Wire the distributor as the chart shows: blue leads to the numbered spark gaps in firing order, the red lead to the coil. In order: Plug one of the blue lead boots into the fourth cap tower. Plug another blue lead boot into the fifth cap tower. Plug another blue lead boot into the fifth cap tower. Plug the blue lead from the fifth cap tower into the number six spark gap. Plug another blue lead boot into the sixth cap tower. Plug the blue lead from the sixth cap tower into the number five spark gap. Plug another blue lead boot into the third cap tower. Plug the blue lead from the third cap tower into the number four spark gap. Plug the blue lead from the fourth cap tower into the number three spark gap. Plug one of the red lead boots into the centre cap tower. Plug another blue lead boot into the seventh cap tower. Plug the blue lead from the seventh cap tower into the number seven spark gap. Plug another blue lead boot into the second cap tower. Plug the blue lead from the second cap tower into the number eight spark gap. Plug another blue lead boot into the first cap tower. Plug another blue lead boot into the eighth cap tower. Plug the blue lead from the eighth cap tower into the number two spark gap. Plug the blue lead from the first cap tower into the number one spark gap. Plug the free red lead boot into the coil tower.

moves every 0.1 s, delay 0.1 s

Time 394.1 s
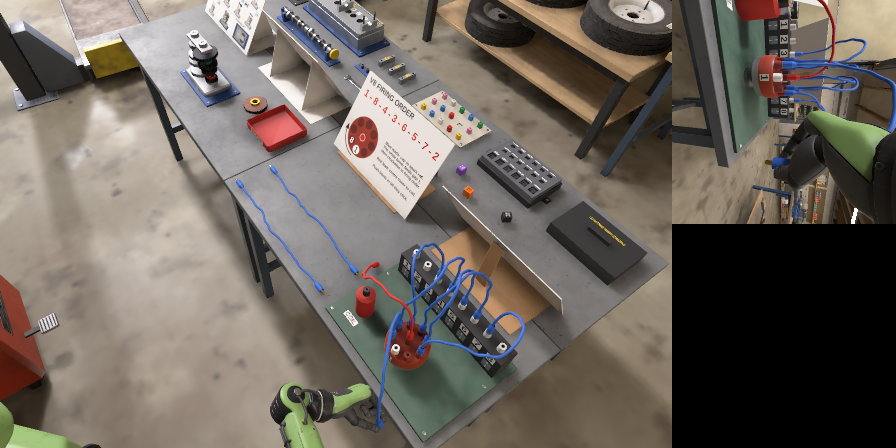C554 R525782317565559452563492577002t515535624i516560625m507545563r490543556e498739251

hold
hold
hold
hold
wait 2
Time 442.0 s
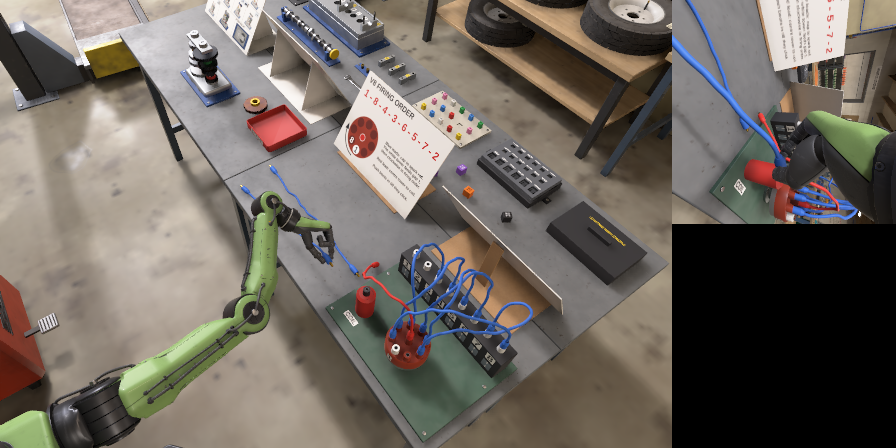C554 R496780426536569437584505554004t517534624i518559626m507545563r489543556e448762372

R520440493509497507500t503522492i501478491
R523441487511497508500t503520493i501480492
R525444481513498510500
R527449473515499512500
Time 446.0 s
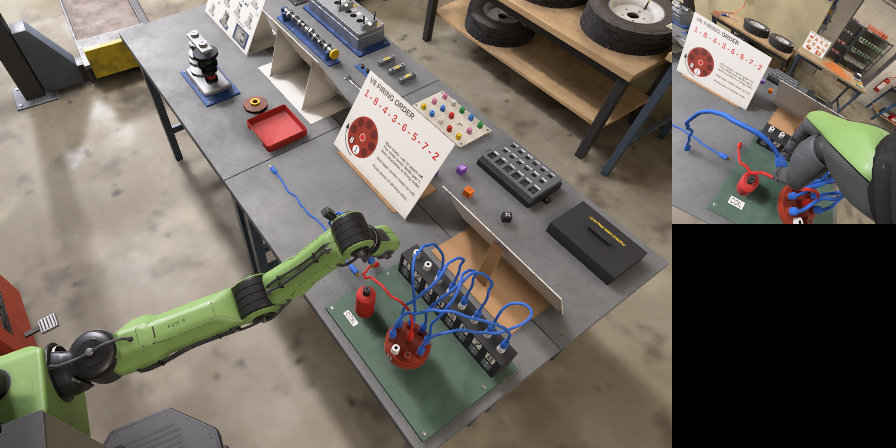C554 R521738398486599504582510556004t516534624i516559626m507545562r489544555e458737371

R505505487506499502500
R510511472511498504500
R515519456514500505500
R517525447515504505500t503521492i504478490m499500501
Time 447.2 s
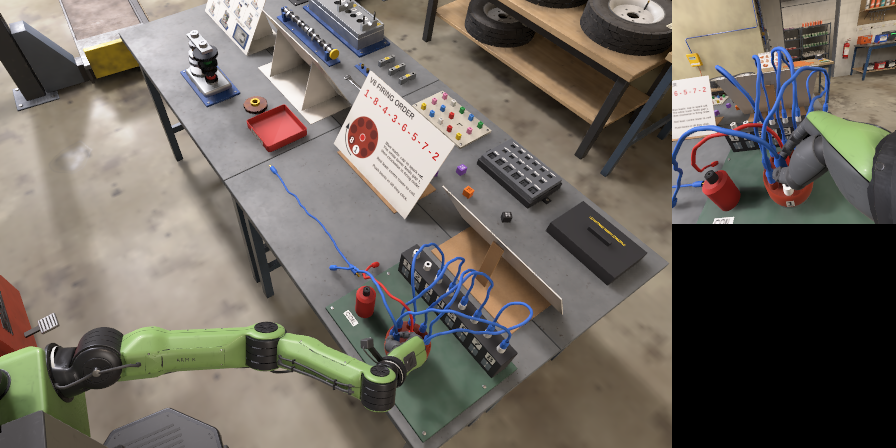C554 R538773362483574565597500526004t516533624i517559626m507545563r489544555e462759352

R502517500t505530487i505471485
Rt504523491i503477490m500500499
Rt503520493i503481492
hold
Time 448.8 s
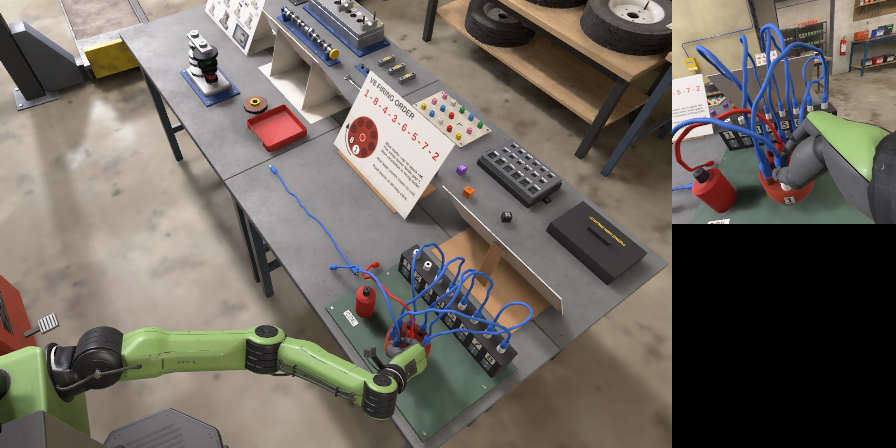C554 R539780362482573566597501525004t516534624i517559626m507545563r489544555e461763352

hold
hold
R499500501500499500500
R498501501
R498502501500498500500
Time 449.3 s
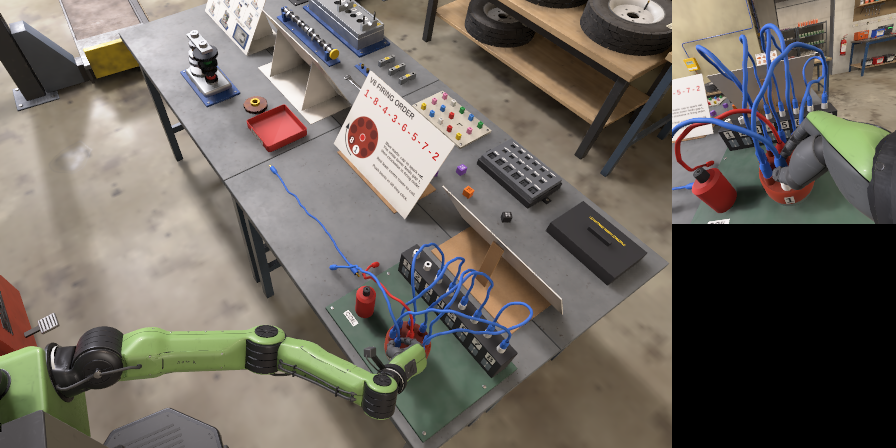C554 R539780363482573566597501526004t516534624i517559626m507545563r489544555e461763352

R499504501
R500505501
R500504500
R499504500
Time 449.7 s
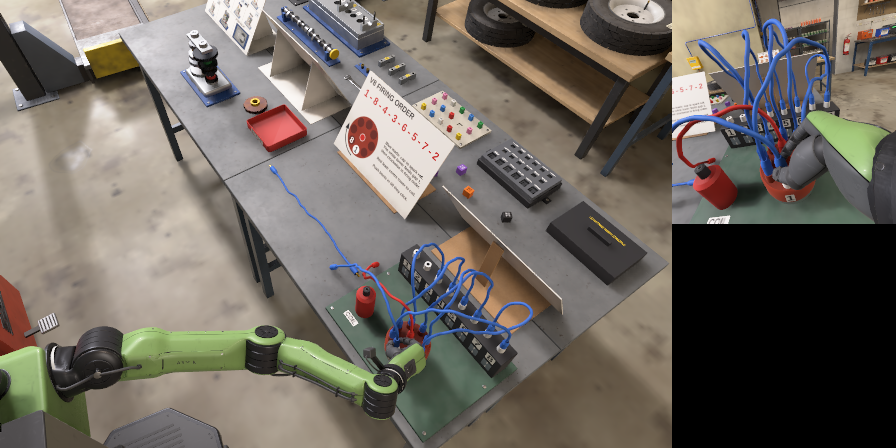C554 R539782363481573566596501527004t516534624i517559626m507545563r489544555e461764352

R499504500
R499503500
R499503499t504521492i503478490
R499504498t504526490i504474488
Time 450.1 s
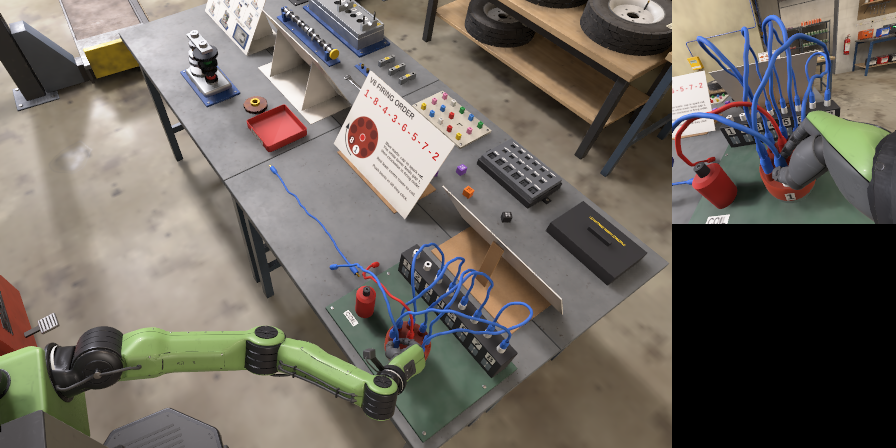C554 R539783363481573566596500528004t516534624i517559626m507545563r489544555e461764352

R499504498500500500500t504529487i505470485
Rt504533484i506467482
Rt505537481i508464479
Rt505539479i509461476
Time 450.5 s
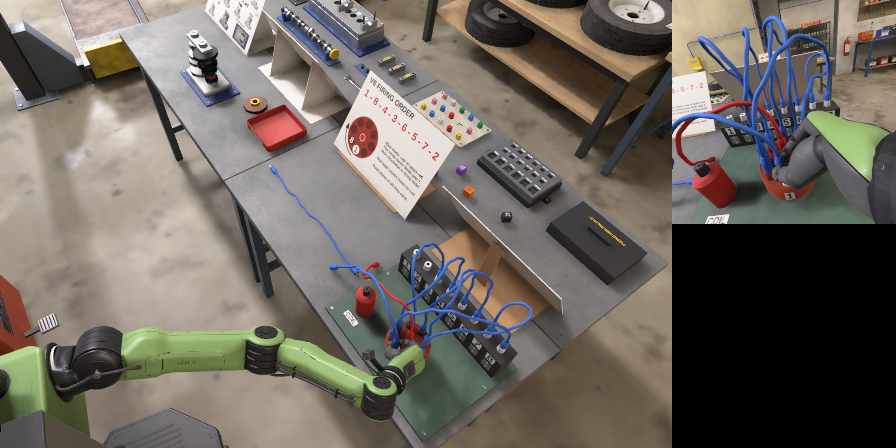C554 R538783363481573566596500528003t517534624i516559625m507545563r489544555e461764352

hold
hold
hold
hold
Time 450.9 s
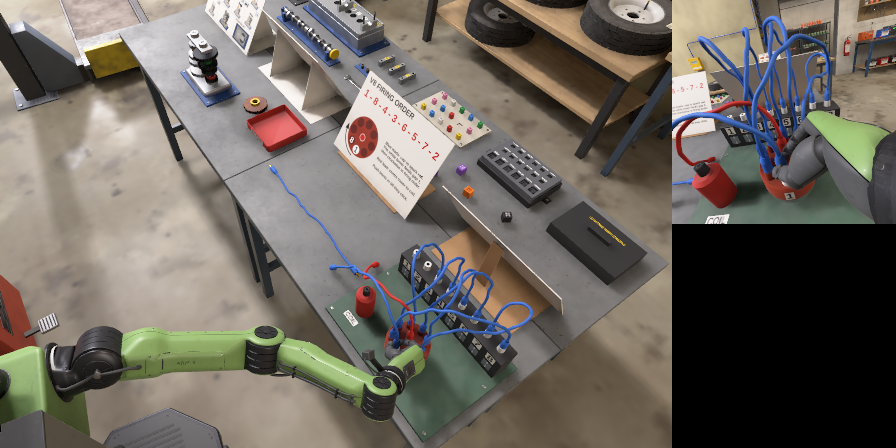C554 R538783363481573566596500528002t517535624i516560625m507545563r489544555e461764352

hold
hold
hold
R500502499
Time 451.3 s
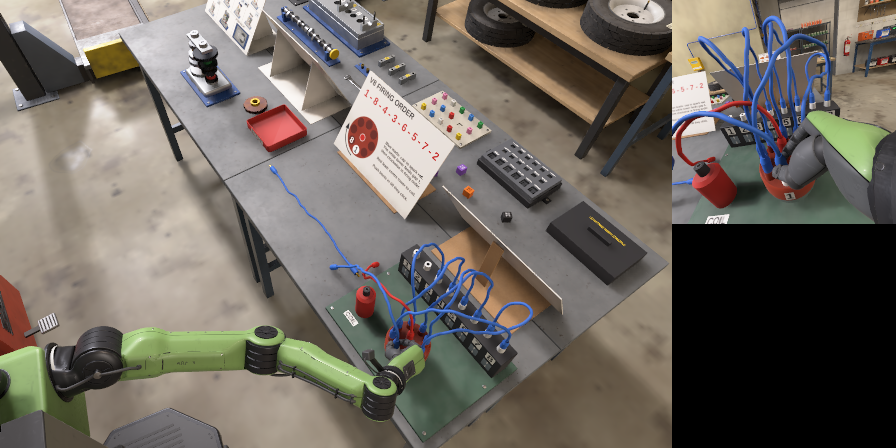C554 R538783363481573566596500528002t517535624i516560625m507545563r489544555e461764352

R500500499
R500498499
R499496500
R499494500t503535482i508462478
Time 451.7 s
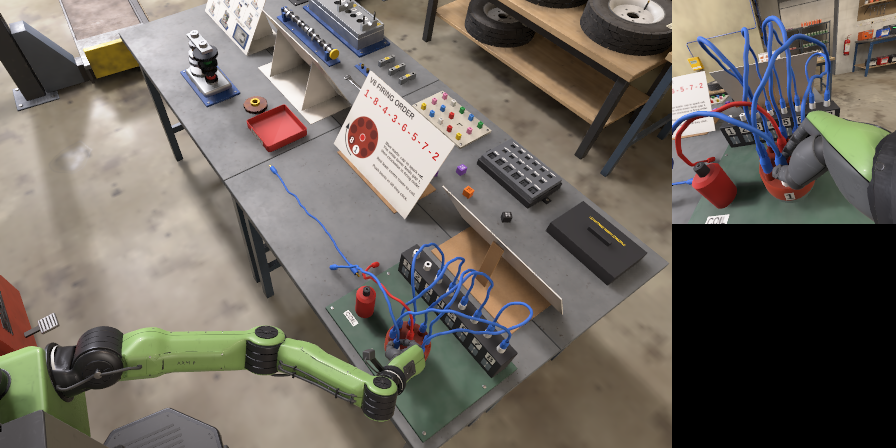C554 R539782363481573566596500528002t517535624i516559625m507545563r489544555e461764352

R500493500t502528488i507468484m500500499
R500495500t501520492i505475489m500500498r500500499
Rt501517494i504479491m500500499
hold
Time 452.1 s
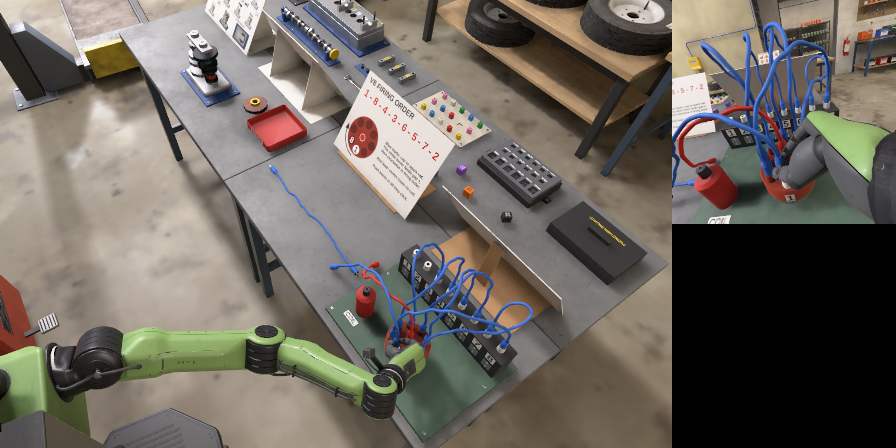C554 R538780363481573566596500527003t517534624i516559625m507545561r489544555e461763352

Rt501519494r500500501
hold
hold
hold
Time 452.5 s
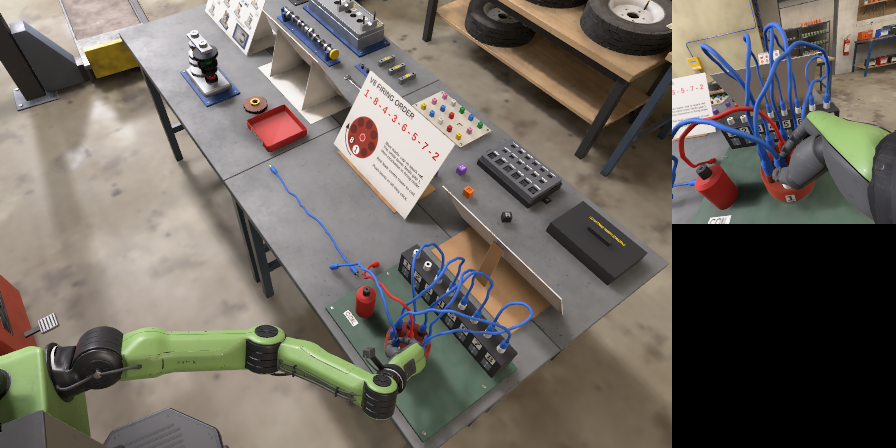C554 R538780363481573566596500527004t515533625i518559625m507545562r489544555e461763352

hold
hold
R500499500500500500500t504520493i501480492m500500501
hold
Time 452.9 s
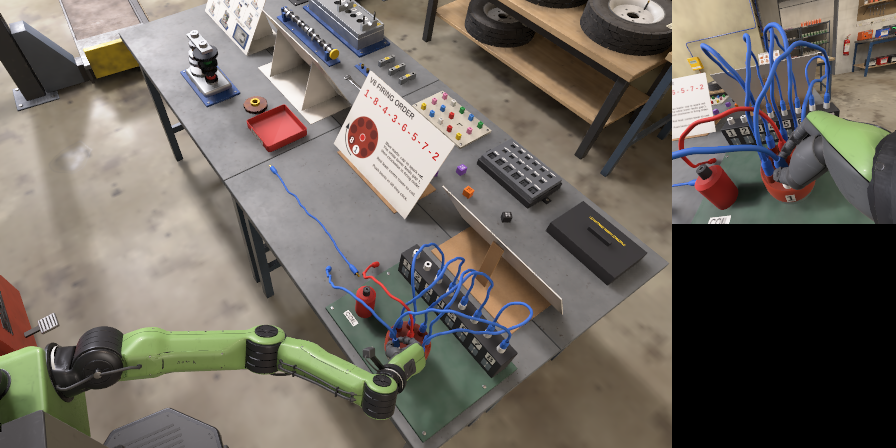C554 R538780363481573566596500527004t514533625i518558625m507545562r489544556e461763352

hold
hold
hold
hold
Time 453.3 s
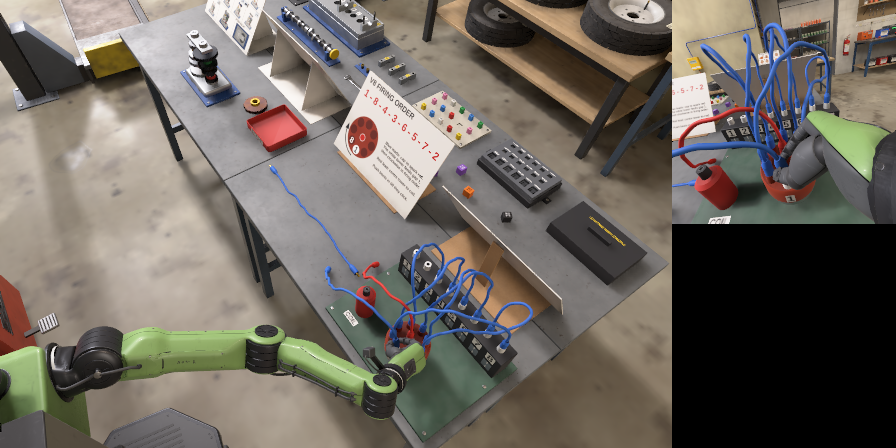C554 R538780363481573566596500527004t515533625i516558625m507545562r489544556e461763352

hold
hold
hold
hold
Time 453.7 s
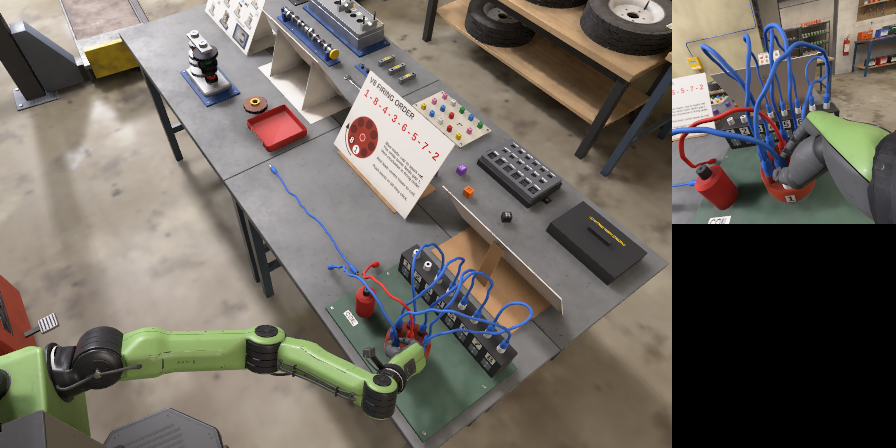C554 R538780363481573566596500527004t515533625i516558625m507545562r489544556e461763352

R499503502500499500500
R499505504500498500500
R500505504
R500504502
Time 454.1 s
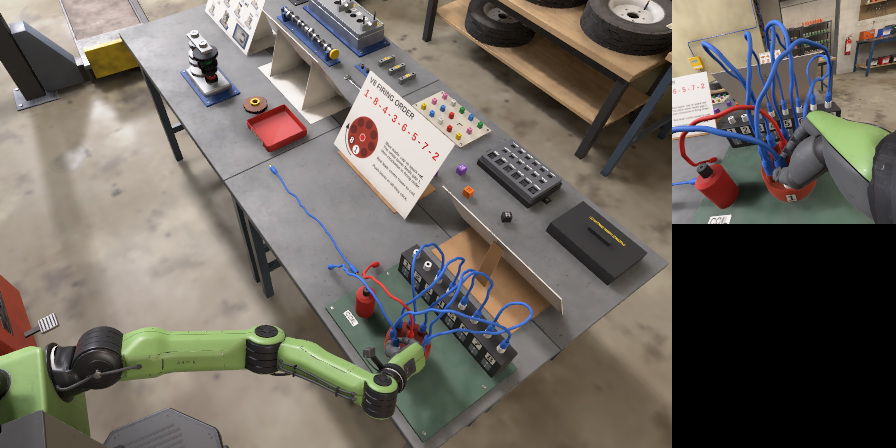C554 R538781363480573565596500529004t515533625i516559625m507545562r489544556e461763352

R499504500
R499504499
R500503499
R500503498500501500500
